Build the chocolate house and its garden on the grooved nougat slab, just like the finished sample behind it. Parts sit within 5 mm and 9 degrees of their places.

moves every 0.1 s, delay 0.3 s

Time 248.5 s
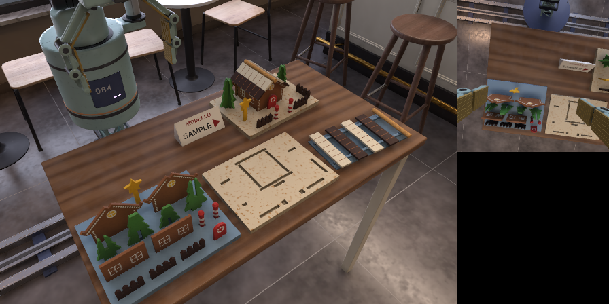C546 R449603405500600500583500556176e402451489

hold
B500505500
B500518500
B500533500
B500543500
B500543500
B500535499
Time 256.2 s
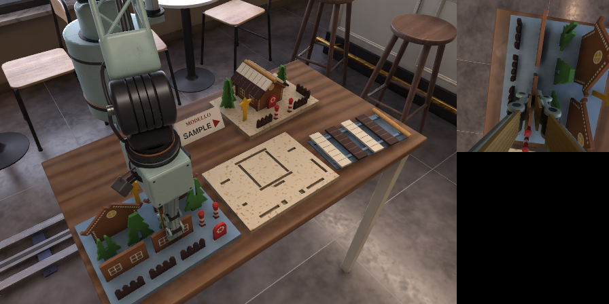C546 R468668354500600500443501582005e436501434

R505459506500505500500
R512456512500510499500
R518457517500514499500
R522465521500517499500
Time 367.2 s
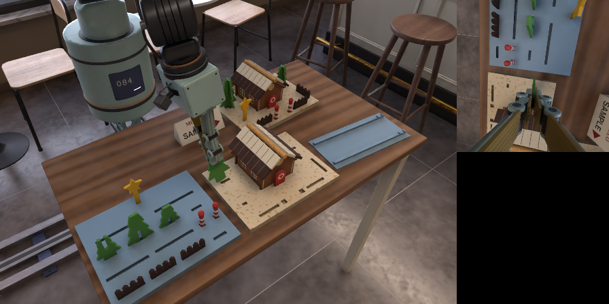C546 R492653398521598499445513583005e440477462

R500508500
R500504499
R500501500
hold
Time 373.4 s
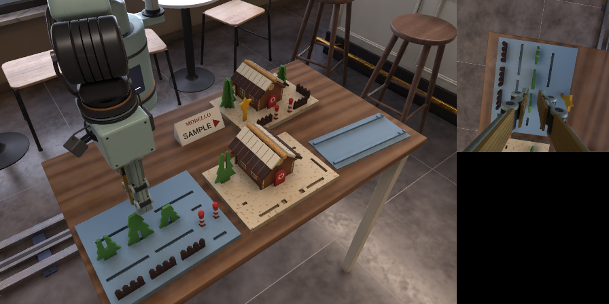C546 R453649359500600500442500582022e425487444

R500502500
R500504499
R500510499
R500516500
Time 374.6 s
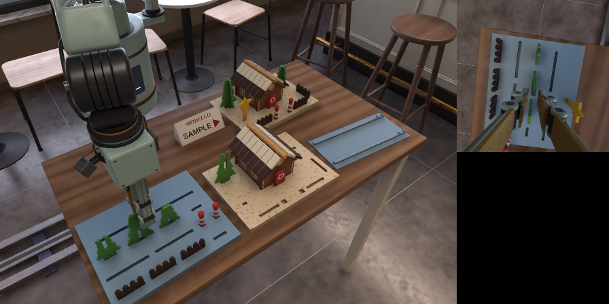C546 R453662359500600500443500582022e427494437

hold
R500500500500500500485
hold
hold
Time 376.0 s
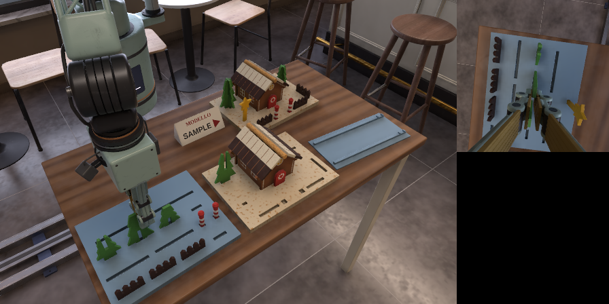C546 R453663359500600500443500582006e427494438

R507465505500510500500
R510469507501515500500
R511474509501518500500
R513480510501519500500
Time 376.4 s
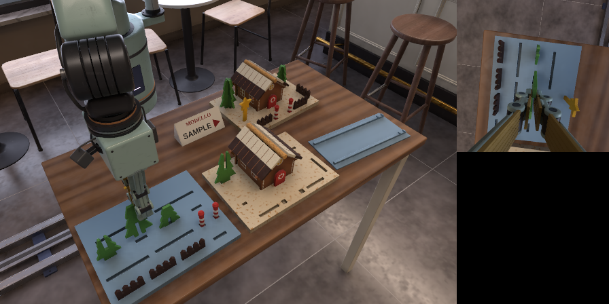C546 R454653360500600499447501585006e426487444

R515483511501519500500
R516486512501519500500
R516489513501518500500
R517489514500518500500
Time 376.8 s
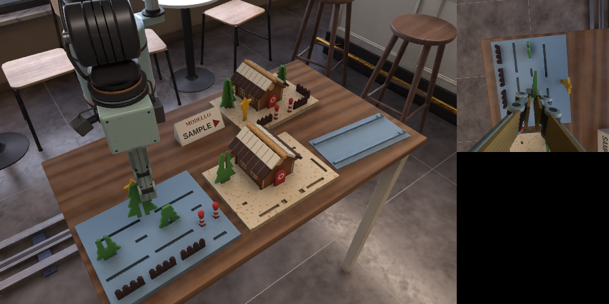C546 R459642363500600499470501595006e428482450

R518491514500519500500
R518493514501519500500
R518494514501519499500
R519494514501519499500
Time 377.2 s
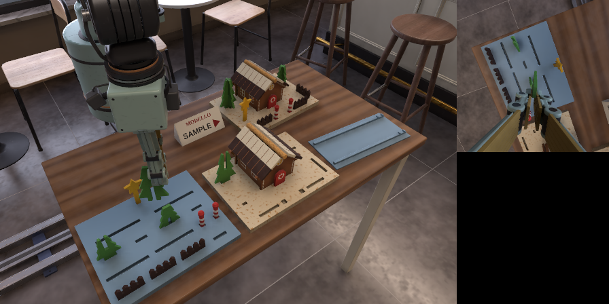C546 R466638369500600499496501600006e431479455

R519494514501519500500
R519496514501518500500
R519497515500518500500
R518497515500519499500
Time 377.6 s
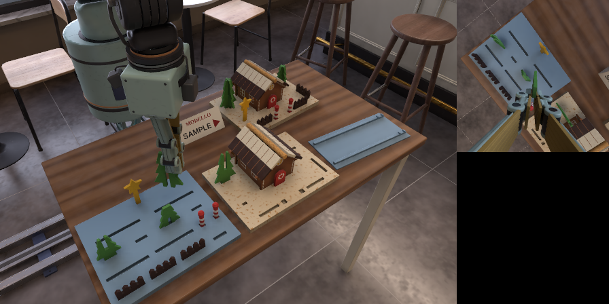C546 R473635374500600500524500597006e434477459

R519496515500519499500
R519497514501519500500
R519497515501519500500
R520497515501519500500
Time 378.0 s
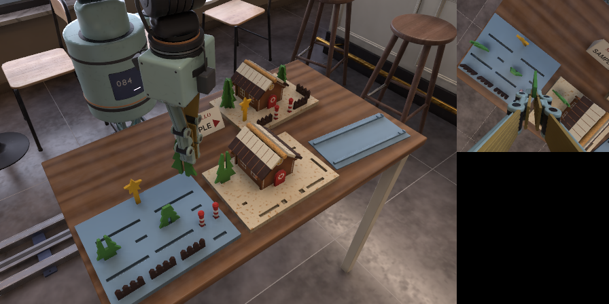C546 R481634380500600499549501587006e438476463

R520497516501518499500
R523497518500516499500
R524498519500514499500
R522498517501509499500
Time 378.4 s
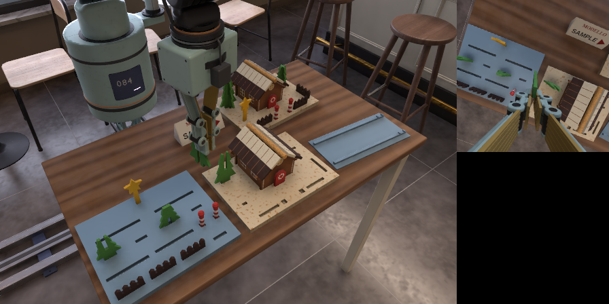C546 R489632386499600500571501570006e442475467

R517500513501505500500
R510502507
R505503504
R500503500
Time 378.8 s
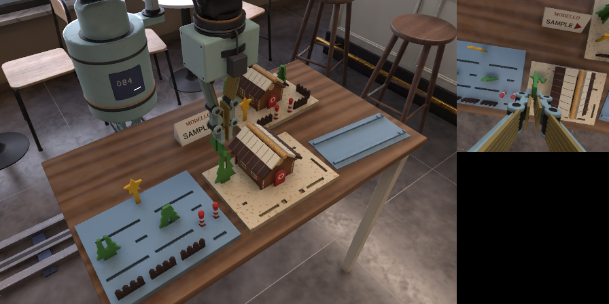C546 R498632393500600500582500557006e446474471

R500502500
R500501500500500499500
hold
hold
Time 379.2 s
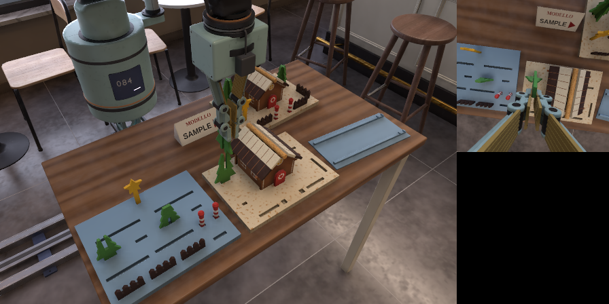C546 R500633395500600500583500556006e447475470

hold
R500502499
R500505499
R500509499
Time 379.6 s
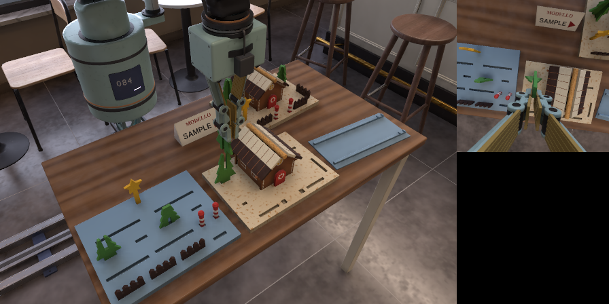C546 R500633395500600500583500556006e447474470

R500513500
R500518500
R500524500
R500528500500501500500
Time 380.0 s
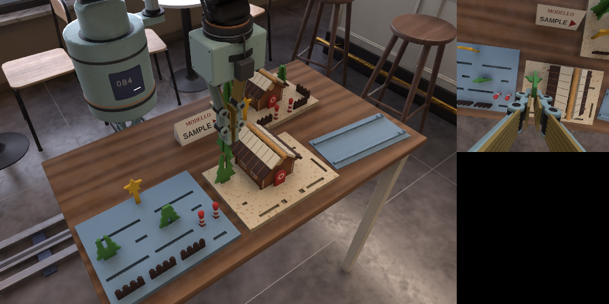C546 R500636394500600500583500556006e448476469

R500529501
R500528500500500500500
R500527500
R500524500
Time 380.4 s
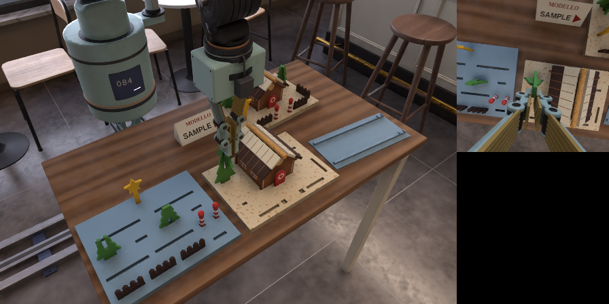C546 R500647394500600500583500556006e451481464

R500520501
R500515500
R500511500
R499508500
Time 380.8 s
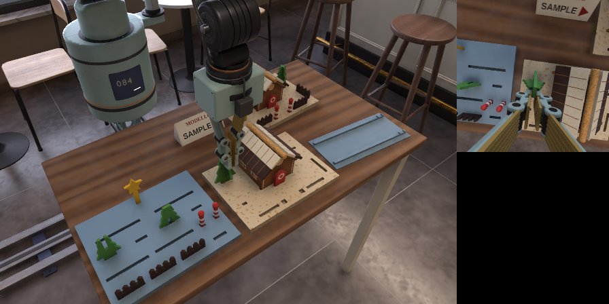C546 R500657395500600501583500556006e455486460

R500506500
hold
R500501500
hold
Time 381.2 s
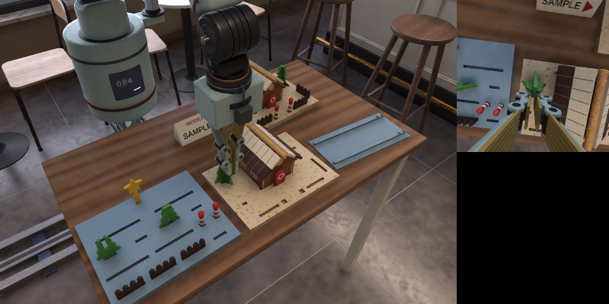C546 R500661394500600500583500556006e456488458

hold
R500500500500500500514
hold
hold
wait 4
